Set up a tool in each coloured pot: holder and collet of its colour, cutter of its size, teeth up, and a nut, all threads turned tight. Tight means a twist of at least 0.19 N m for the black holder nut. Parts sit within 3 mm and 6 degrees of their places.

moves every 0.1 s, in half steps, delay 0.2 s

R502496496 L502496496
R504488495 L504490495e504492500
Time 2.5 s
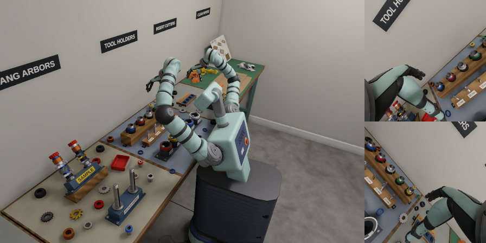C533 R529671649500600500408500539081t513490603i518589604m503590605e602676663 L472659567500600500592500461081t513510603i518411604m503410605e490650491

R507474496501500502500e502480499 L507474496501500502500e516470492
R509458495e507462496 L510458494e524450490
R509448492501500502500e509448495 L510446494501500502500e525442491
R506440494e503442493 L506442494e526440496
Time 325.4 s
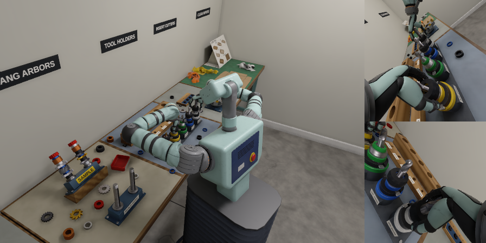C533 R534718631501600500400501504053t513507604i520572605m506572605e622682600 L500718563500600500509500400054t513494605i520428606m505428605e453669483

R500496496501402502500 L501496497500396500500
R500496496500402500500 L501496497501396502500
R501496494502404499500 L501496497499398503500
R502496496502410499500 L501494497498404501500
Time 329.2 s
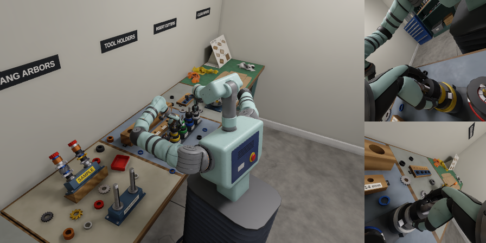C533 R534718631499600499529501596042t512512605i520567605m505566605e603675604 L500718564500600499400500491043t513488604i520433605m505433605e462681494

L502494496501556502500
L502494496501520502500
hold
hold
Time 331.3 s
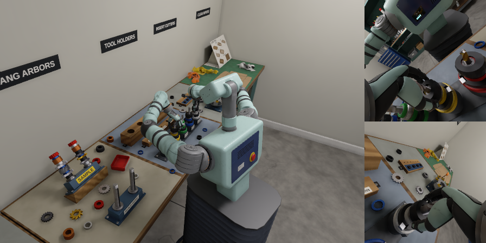C533 R534718631500600500528500596046t512509605i520569606m504567605e603675604 L500717564500600499403500524047t512491604i520432605m505432605e469679501

R501496497500406500500t500496500i500504500 L500498496500402500500i500497500m500496500
R502496496500402500500i500502500m501503500 L500498496500398500500t500502500
R502496496500402500500t500499500m501501500 L501498497502398499500
R501496497501402502500t500501500 L501498497503398501500t500499500
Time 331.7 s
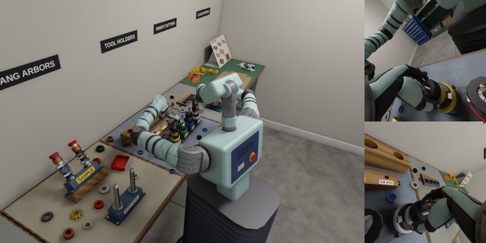C533 R534718631501600499472501596054t512506605i520573606m504572605e614677602 L500718564500600499406499465054t513494605i520428605m505428605e459682491

R501496497501402502500 L501496497502398499500m501500500
R502496499499402503500 L501496497502398499500
R500498500498402501500 L501498497500398500500
R500498500500404500500 L501496497500398500500
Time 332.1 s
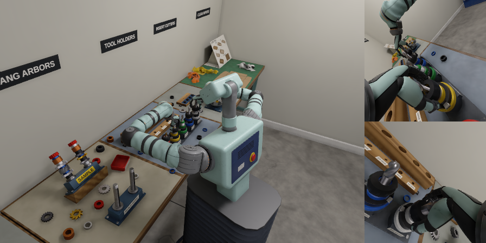C533 R534718631501600500409501542054t512506605i520572606m505572605e626677599 L500718563500600500468499405053t513494604i520428605m505428605e452673480

R501496497500402500500 L499496498502398499500
R501496497500402500500 L499496498502398499500
R501496497501402502500 L499496498500398500500
R500498496501402502500 L499496498499398503500
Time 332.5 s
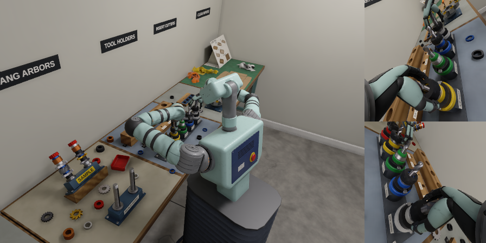C533 R535718631501600500402501479053t512506605i520572606m505572605e620682600 L500718563501600500534500406053t513494604i520428605m506428605e455665485

R500498496500402500500 L501496497499396503500
R501496497500406500500 L501494497498400501500
R501496497502438499500 L501494497498432501500
R501496497503476498500 L502494496501472502500
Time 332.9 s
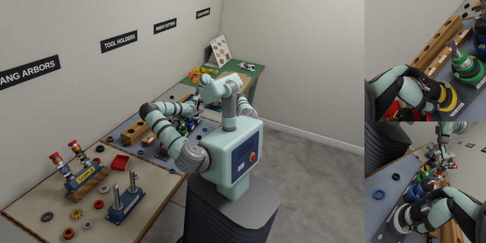C533 R534718631499600499450499413053t512506605i520572606m505572605e596684603 L500718564500600500594500465053t513494604i520428605m506428605e475649502

hold
hold
hold
hold
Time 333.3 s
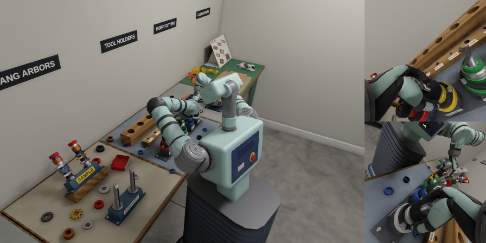C533 R534718631499600501460500408053t512506605i520572606m505572605e593683603 L500717563500600501597501477053t513494604i520428605m506428605e478647503

L500500500
hold
L501500497
L501498497
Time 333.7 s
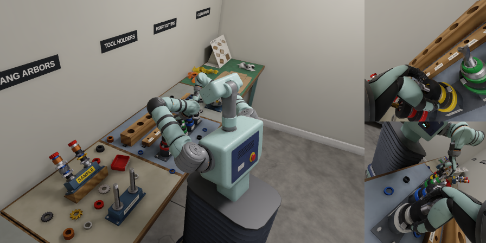C533 R534718631500600501459500409053t512506605i520572606m505572605e593683603 L500718564500600501597501476053t513494604i520428605m506428605e479648504

hold
hold
R502496496500502500500t500504500i500496500m500495500 L501496497499502498500t500495500i500505500m500505500
R502496496500504500500 L501498497499506498500
R501498497500508500500t500504500i500496500m500495500 L501498497500508500500t500495500i500505500m500505500
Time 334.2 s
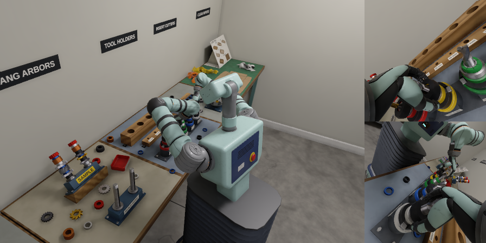C533 R534718631500600500459500409053t512506605i520572606m505572605e593683603 L500718564500600501597500476053t513494604i520428605m506428605e478648504

R501498497500514500500t500504500i500495500m500499500 L500496496500514500500t500495500i499500500m500501500
R502496496500526500500t500504500i500495500 L501496497500526500500t500497500i499502500m500502500
R501496497500540500500i500498500m500497500 L501498497500540500500t500489499i499506500m500506499
R501496497500568500500t501511498i499495499m500493498 L501498497500564500500t500482497i499511499m500510498
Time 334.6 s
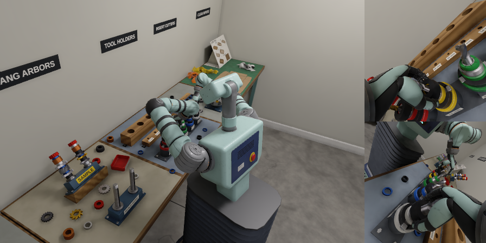C533 R534718631500600500451500413046t512510605i520568606m505569606e597684603 L500718564500600500594500467046t513490605i520431605m506431606e475649502

R501496497500596500500t502519497i499491499m500489498 L501498497502586499500t500480496i499512498m499511497
R501496497501608502500t502519496i498490498m500489497 L500498496502596499500t500479496i499512498m499512497
R501496497501608502500t502520496i498488498m500487497 L500498496500598500500m500512497
R501496497501608502500 L500498496500600500500
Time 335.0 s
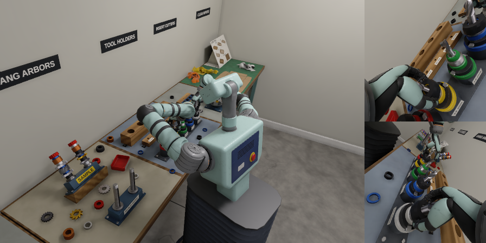C533 R534718631501600500416501445043t512512604i520568605m505568605e609685602 L500718564500600500571500430042t514488604i520433605m505433605e465656495

R502496499501608502500 L500498496502600499500
R501496497499608503500i499489499 L498498497501600497500
R501496497499608503500 L499496498499600498500
R501496497501608502500 L499496498502598499500
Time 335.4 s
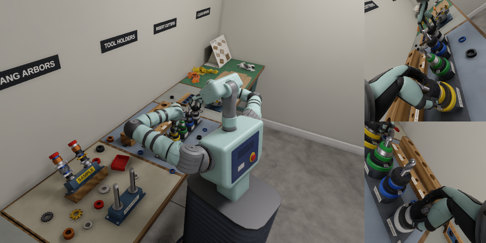C533 R534718631501600500406501534042t514512604i520567605m506567605e625676599 L500718564500600500494499400042t514487605i520433605m505433605e452671481

R501496497502608499500 L499496498501598497500
R501496497502610499500 L499496498499600498500
R502496499502608499500 L502496499499600498500t498480496
R501496497502608499500 L502496499501600497500
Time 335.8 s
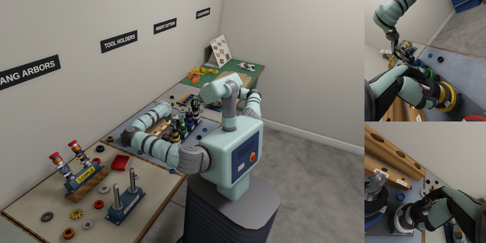C533 R534718631501600499451501587042t513512604i521567605m506567605e620675601 L500718564499600499434499425042t514488605i520433605m505433605e453677482

R501494497503602501500 L502496499502600499500
R502494499503562501500 L502496499500598500500
R502494499 L503496498500592500500
L503494498500558500500
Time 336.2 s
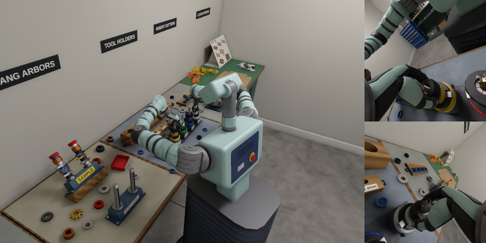C533 R534718631500600500535500594042t513512604i521566605m506567605e601673604 L500718564500600500400500500042t514488605i520433605m505433605e466680498

hold
hold
Lt497479496
Rt501519497i498492499m499491498
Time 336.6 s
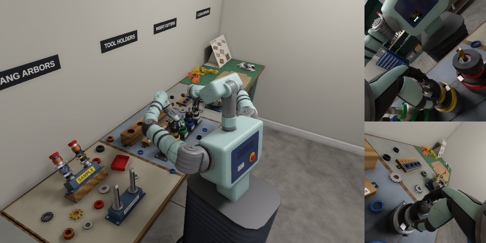C533 R534718631500600500538500593042t513511604i521566605m506566605e600673604 L500718564500600500406500534042t514488605i520433605m505433605e471678503

Rt500516498i499494499m500493498
Rt500508499i499497499m500496499 Lt499489499i500506500m500506499
R501496497500498500500t500501500i501500500m501500500 L502496496500498500500t501500500i500500501m500501500
R501496497500490500500t500499500i500501500m500501500 L502496496500490500500t500501500i500499500m500499500
